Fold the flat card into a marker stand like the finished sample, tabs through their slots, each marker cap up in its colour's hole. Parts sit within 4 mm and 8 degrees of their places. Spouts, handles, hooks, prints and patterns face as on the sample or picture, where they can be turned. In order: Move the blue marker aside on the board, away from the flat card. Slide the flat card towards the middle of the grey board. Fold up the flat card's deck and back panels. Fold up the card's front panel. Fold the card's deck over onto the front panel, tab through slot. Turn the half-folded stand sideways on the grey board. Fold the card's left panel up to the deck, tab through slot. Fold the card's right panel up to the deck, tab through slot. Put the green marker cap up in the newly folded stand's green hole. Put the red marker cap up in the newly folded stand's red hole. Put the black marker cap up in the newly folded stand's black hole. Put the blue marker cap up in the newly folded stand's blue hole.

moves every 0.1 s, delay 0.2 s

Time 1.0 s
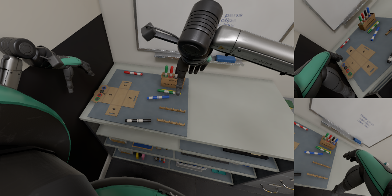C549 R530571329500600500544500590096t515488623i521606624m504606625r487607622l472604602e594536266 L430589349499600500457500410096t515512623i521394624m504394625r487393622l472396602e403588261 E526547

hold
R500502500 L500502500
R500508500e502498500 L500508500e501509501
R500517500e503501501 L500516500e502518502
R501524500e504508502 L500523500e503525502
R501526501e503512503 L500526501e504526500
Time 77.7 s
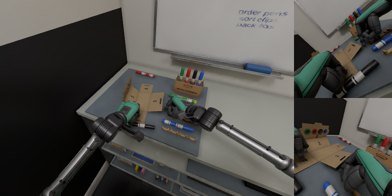C544 R523617350452584526488464592000t521544580i517548624m506544574r490540566l478539560e607582252 L488619341516591538466541415000t521456580i517452624m507457574r490460566l477461560e423604236 E498536

R497499502
R495496502 L500509500
R492493502501499500500 Li500501500
R489490502501499501500
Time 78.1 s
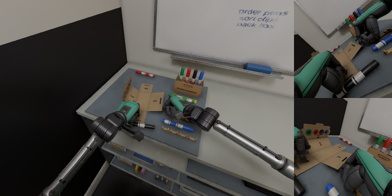C544 R521616350452583526488464592000t521544580i517547624m506544574r490540566l478539560e606583253 L488619341516591538466541415000t521456580i517453624m507457574r490460566l477461560e423604237 E498536

R487488503502498502500
R484486503503498503500 Li500501500
R480487503503497504500i500502501
R476488504502496505500
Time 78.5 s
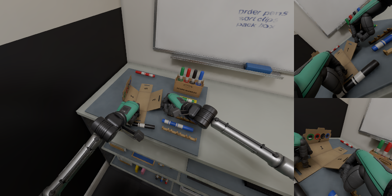C544 R518612351450582528487461591000t521544580i517546624m506544574r490540566l478539560e604583255 L488619341516591538466541415000t521456580i517452625m507457574r490460566l477461560e423604237 E498536

R474491505501494508500i500502501
R473493507500493511500
R474498507498493513500 Li500501500
R473503507497493515500i499502501 Li500499500
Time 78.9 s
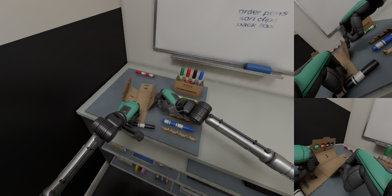C544 R510607352443577527485458589000t521544580i518547624m506544574r490540566l478539560e601584258 L488619341516591538466541415000t521456580i517452624m507457574r490460566l477461560e423604236 E498536

R477505506497494514500 Li500501500
R485506505498495510500i499503501 Li500501500
R493505503499497505500 Li500502499
R498503502 Li500501500
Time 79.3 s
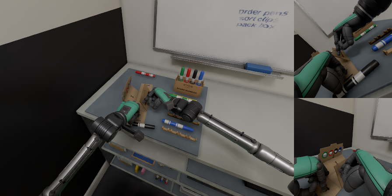C544 R498607354425564517485458589000t521544580i517547624m506544574r490540566l478539560e597582266 L488619341516591538466541415000t521456580i517452625m507457574r490460566l477461560e423604236 E498536

R499502501
R500501501500501500500
Li500499500
R500501501500500500500
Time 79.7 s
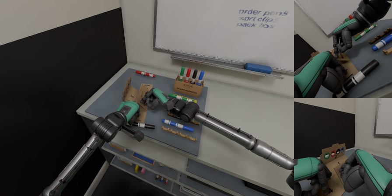C544 R496607355423562516484458589000t521544580i517548625m506544574r490540566l478539560e597581267 L488619341516591538466541415000t521456580i517453624m507457574r490460566l477461560e423604236 E498536

hold
hold
Li500499500
R501500500500501498500
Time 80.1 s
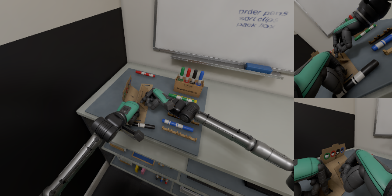C544 R497607355423561516485457589000t521544580i517548625m506544574r490540566l478539560e597582266 L488619341516591538466541415000t521456580i517453624m507457574r490460566l477461560e423604236 E498536

R506498499500502496500
R515496498501504491500i500501500
R525496496503508485500
R528498499503510484500i500499500 L500507500
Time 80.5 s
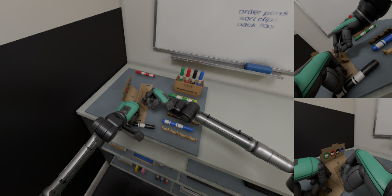C544 R498607354426564518485458589000t521544580i517549625m506544574r490540566l478539560e598583264 L488619341516591538466541415000t521456580i517453624m507457574r490460566l477461560e423604236 E498536

R524502506502511489500i500498500 L500506500
R518505516502512495500 L500500500
R513508522501512501500i500499500 L500491501
R509507521501510503500 L499479501499500501500i500498501
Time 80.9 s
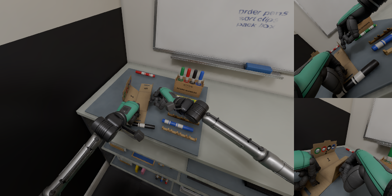C544 R509606354441575528488457589000t521544580i517549625m506544574r490540566l478539560e598587258 L488619341516591537466540415000t521456580i517453624m507457574r490460566l477461560e423604237 E498536

R506505515501507503500 L498469501i500499500
R503503508500504502500 L492466501499503501500i500498501
R501501503500502501500 L482466502498507501500
L470467502498512502500
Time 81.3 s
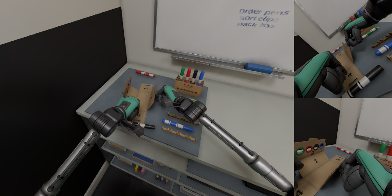C544 R513609363444574538502456590000t521544580i517548625m506544574r490540566l478539560e591593256 L488610341515592536466539415000t521456580i518453624m507457574r490460566l477461560e422602241 E498536

L461468503497516502500
L458468503497518501500
L457469503497518501500
L464473502497515501500
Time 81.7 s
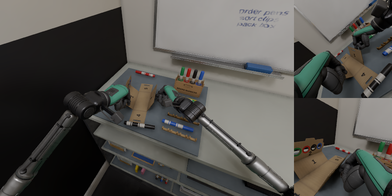C544 R513610363444573538504456590000t521544580i517548625m506544574r490540566l478539560e591593255 L475596342519594530449535421000t521456580i518452625m507457574r490460566l477461560e406591247 E498536

L474480501498511500500
L486488501499506500500
L494495500
hold
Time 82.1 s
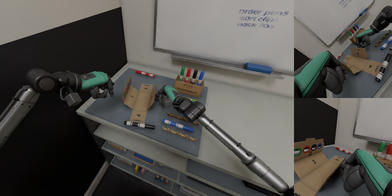C544 R513610363444573538503456590000t521544580i517548625m506544574r490540566l478539560e591593255 L463586342523594524436533431000t521456580i518452625m507457574r490460566l477461560e398584249 E498536

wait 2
Lt500500502i499497501
Lt499502518i498483504
Lt497519538i497463503l501500500
L500500500t495542541i498451499
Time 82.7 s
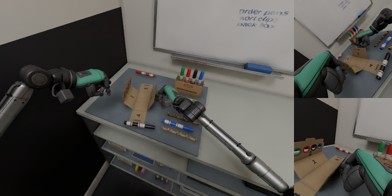C544 R513610363444573538503456590000t521544580i517548625m506544574r490540566l478539560e591593255 L461585342523595523434533432000t521456582i517450625m507457574r490460566l477461560e397583250 E498536

Lt495553525i499458495l501500500
Lt497539508l501500500
Lt499520499
Lt500507498
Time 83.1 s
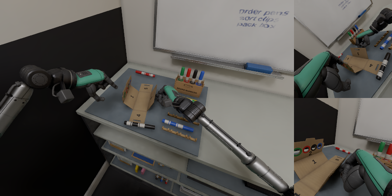C544 R513610363444573538503456590000t521544580i517548625m506544574r490540566l478539560e591593255 L461585342523595523434533432045t516491625i515405627m507457574r490460566l478461560e397583250 E498536

hold
hold
L500500504499501500500t499495501i500501500
L499500509499502500500t499488501i500506500
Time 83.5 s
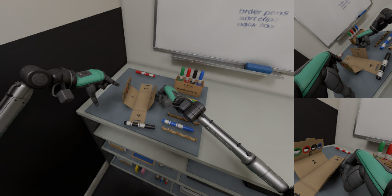C544 R513610363444573538503456590000t521544580i517548625m506544574r490540566l478539560e591593255 L461585342523595523434533432068t515511623i515399625m507457574r490460566l479461560e397583250 E498536

L499500516499503501500t500483501i500510500
L498501521499504502500t500486500
L497501526499504502500t500487500i500509499
L497501528499504502500t500493500i500510500
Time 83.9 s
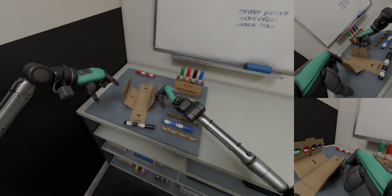C544 R513610363444573538503456590000t521544580i517548625m506544574r490540566l478539560e591593255 L461585346523595521433531433054t515501624i515406626m507457574r490460566l479461560e399582253 E498536

L498500527499504502500i500501500
L498500526499505501500t501491500i501505500m500500499r500500499l500500499
L497500526499504501500t500499500i500502500m500499500r501500500l501500500
L498501524499504502500t500496500i500506500r500500499
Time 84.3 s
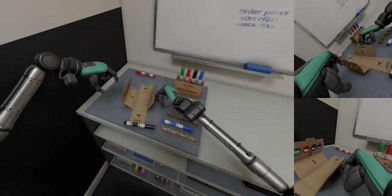C544 R513610363444573538504456590000t521544580i517548625m506544574r490540566l478539560e591593255 L459586358522596517427528437038t515489624i515415626m507457574r490460566l479461560e405578266 E498536

L499503518499503502500t500489499i501514499m500500497r500499498l500500498
L501506511t500498500i500503500m499500500r499500500l499500500
L502508504t500503500i500498500r500500501l500500501
L503510500m500500502
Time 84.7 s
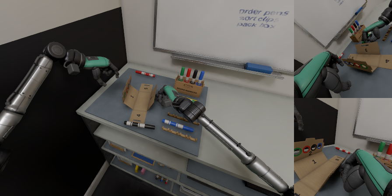C544 R513610363444573538504456590000t521544580i517548625m506544574r490540566l478539560e591593255 L458587366521597514424526441029t515483624i515422625m507456574r490460565l479461559e409575272 E498536

L503510499t500505500
L503510499
L503510499i500499500
L503511499
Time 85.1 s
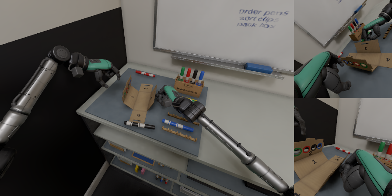C544 R513610363444573538503456590000t521544580i517548625m506544574r490540566l478539560e591593255 L460591367521597514424526441033t515486624i515420625m506456574r490460566l479461560e410576272 E498536

L503510499
L503509499
L502507499
L502505500
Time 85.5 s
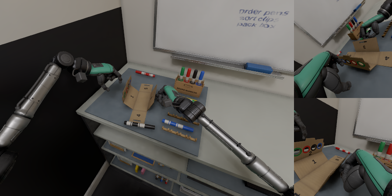C544 R513610363444573538503456590000t521544580i517548625m506544574r490540566l478539560e591593255 L461595367521597515424526441033t515487624i515420625m506456574r490460566l479461560e411578271 E498536

L501502500
hold
hold
R499498500 L502499499
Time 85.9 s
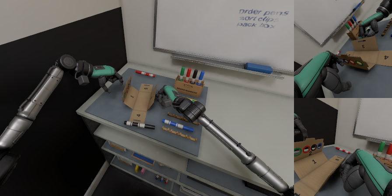C544 R513610363444573538503456590000t521544580i517548625m506544574r490540566l478539560e591593255 L461597367521597515424526441033t515487624i515420625m506456574r490460566l479461560e411578271 E498536

R498498500 L506499498
R497497501500499500500 L510498497
R497498501 L513497496
L514496497500503500500
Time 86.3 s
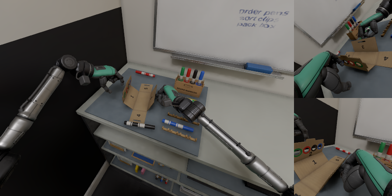C544 R513609363443573538503456590000t521544580i517548625m506544574r490540566l478539560e591593256 L464597366521597514424526441033t515487624i515420625m506456574r490460566l479461560e412579271 E498536

L515496498500508500500
L515496500501511500500
L515497501500513500500
L515499501500514500500
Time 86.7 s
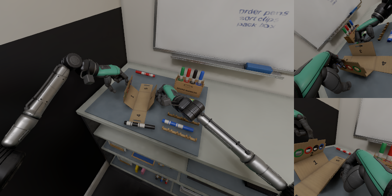C544 R512609364443573538503456590000t521544580i517548625m506544574r490540566l478539560e591593256 L470596366522597513418526448033t515487624i515420625m506456574r490460566l479461560e415578273 E498536

L515499501500516500500
L515502501500516500500
L515503502500515500500
R499499499 L515505501500513500500
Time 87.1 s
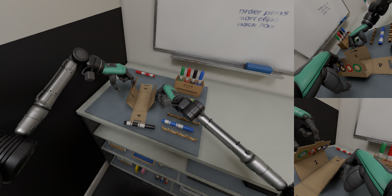C544 R512609364443573538503456590000t521544580i517548625m506544574r490540566l478539560e591593256 L475595366525597508410526465033t515487624i515420625m506456574r490460566l479461560e419575278 E498536

L514505500500510500500
R498498499 L513506499500506500500
R497498499 L512507498
R496498499 L512509498
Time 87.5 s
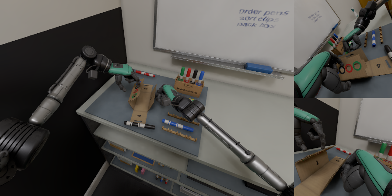C544 R512609363443573538503456590000t521544580i517548625m506544574r490540566l478539560e590593256 L481598366526596504406527480033t515487624i515420625m506456574r490460566l479461560e426571283 E498536

R497498499e500498502 L511509498
R497498499 L511509498
R498498499 L510508498
R498499499 L508509498i500499500
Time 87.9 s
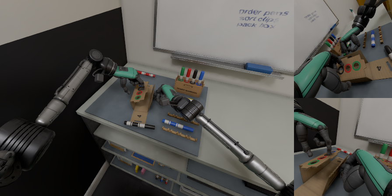C544 R511608363443573538503456590000t521544580i517548625m506544574r490540566l478539560e590593257 L486601366526596504405526481033t515487624i515420625m506456574r490460566l479461560e429572284 E498536

R498499500 L506507499
L504505499
L503503499i500499500
hold
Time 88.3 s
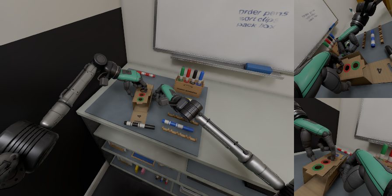C544 R510608363443573538503456590000t521544580i517548625m506544574r490540566l478539560e590593257 L489605365526596504405527481033t515487624i515420625m506456574r490460566l479461560e431573283 E498536

hold
Ri500499500
hold
hold
R499500500
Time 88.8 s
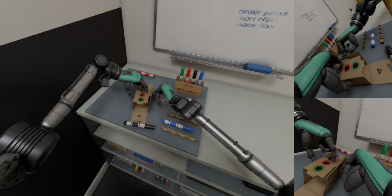C544 R510608363443573538503456590000t521544580i517548624m506544574r490540566l478539560e590593257 L490605365526596504405527481034t515487624i515419625m506456574r490460566l479461560e431574283 E498536

R497500500i500501500
R495499500
R495499500
Li499500500
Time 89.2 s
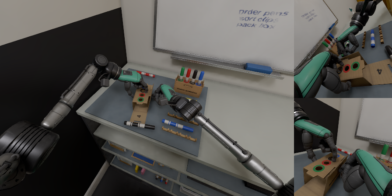C544 R509608363443573538503456590000t521544580i518546624m506544574r490540566l478539560e589593257 L490605365526596504405527481034t515487624i515419625m506456574r490460566l479461560e431574283 E498536

R498500500i500503501
hold
Ri499503501
Ri499503501
